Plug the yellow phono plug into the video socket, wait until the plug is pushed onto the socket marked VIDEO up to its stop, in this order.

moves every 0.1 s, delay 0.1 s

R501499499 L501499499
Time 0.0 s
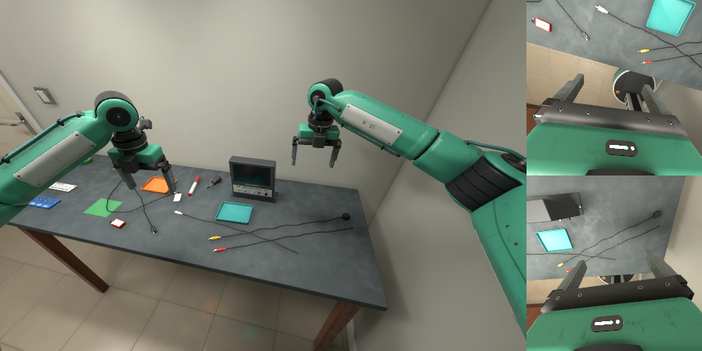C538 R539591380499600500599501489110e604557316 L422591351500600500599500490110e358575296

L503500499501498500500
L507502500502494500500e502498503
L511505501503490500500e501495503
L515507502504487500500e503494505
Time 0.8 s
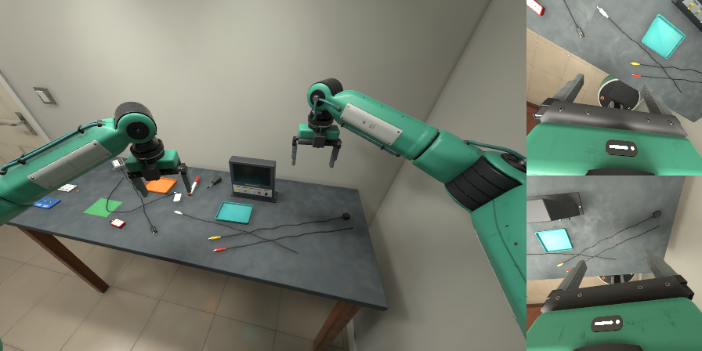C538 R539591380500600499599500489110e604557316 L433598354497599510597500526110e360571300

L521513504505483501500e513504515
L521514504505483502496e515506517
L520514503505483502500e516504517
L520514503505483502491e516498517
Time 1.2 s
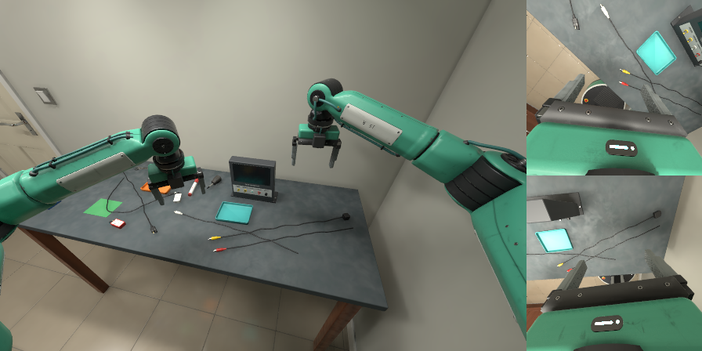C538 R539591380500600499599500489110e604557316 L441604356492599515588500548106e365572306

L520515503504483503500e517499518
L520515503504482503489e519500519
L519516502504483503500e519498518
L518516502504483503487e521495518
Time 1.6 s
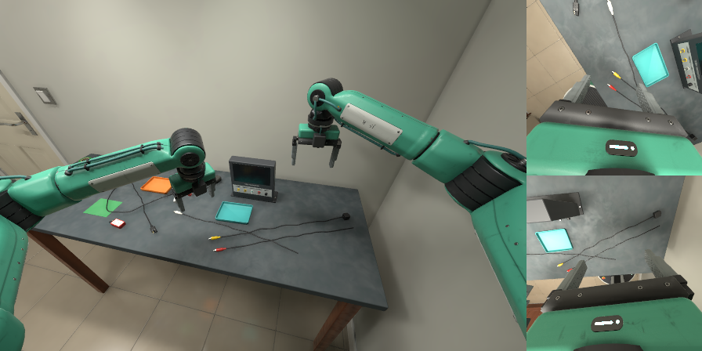C538 R539591380500600499599500489110e604557316 L449611358483597517572500569087e373570314

L517516502504483504500e521492518
L516516502503483504488e523493518
L515517501503483504500e523493517
L514517501503483504489e523492516
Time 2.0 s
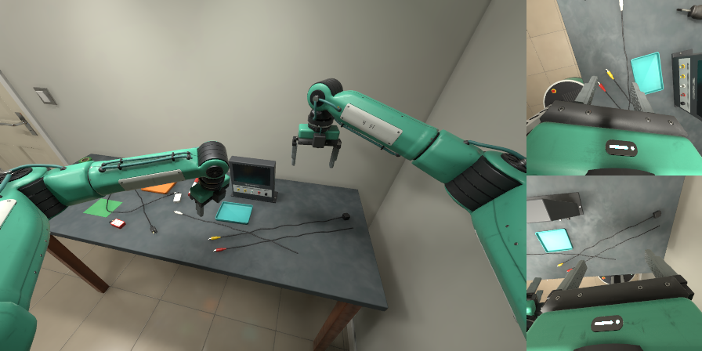C538 R539591380500600499599500489110e604557316 L457621359471594516548500588053e383567322

L512517500502483504500e525499515
L510518499502483504492e524506513
L509519499502483504500e521506511
L507518499502484505497e522501511
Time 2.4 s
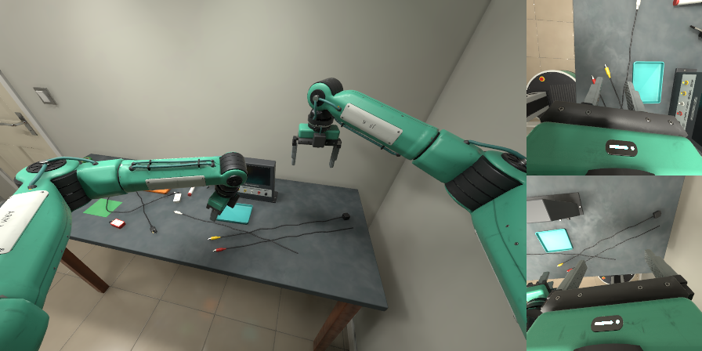C538 R539591380500600499599500489110e604557316 L461629359461592509523500597040e393568328

L505518498501483505500e522503510
L504518498501483505500e519507508
L501517498501484504500e516507506
L500515497500486504500e513502505
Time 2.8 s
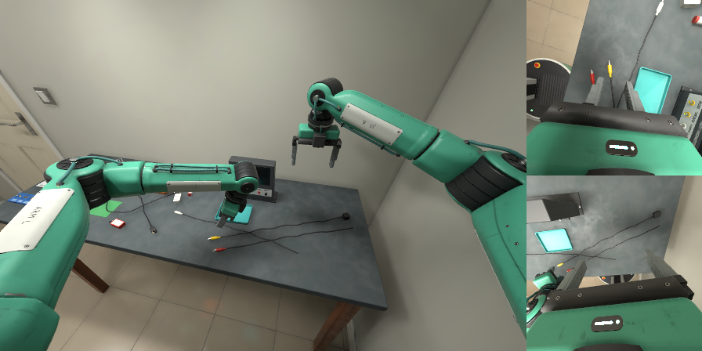C538 R539591380499600499599500489110e604557316 L462638359454589499498500600040e400570331

L498513497500488503500e510498504
L498510497500491502500
L498506498500494502500
L499504498500496501500e501514499
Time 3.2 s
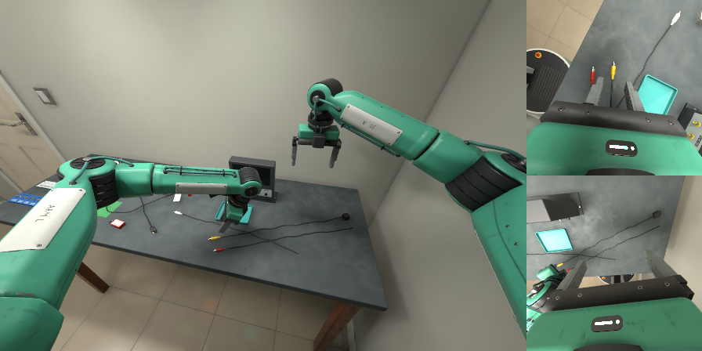C538 R539591380499600499599500489110e604557316 L461642358451587493486500599040e404570332

L499502499500497501500e500518498
L499501499500498500500e502514499
L500500499500499500500e501509499
hold
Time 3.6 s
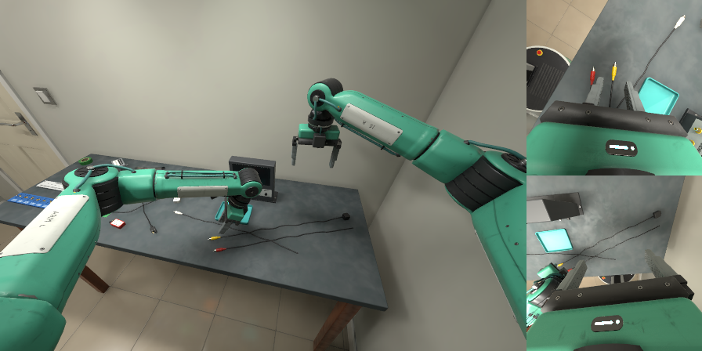C538 R539591380499600499599500489110e604557316 L461643358451587491483500598040e403576331

hold
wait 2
L500499498
L500498497e502505500
Le502505500
